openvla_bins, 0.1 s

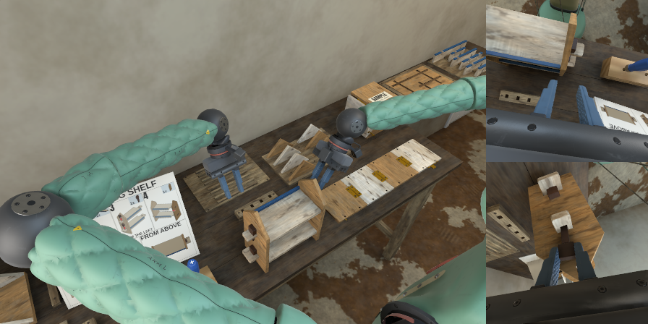R 228 64 1072, -43 86 29, 54 50 -68, 24. L -26 84 1010, 27 88 39, -85 41 -33, 32. Base. Camera 1045, -3 -69 -72

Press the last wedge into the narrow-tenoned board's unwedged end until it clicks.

129 130 128 133 126 130 0 128 128 128 128 128 128 74 128 128 128
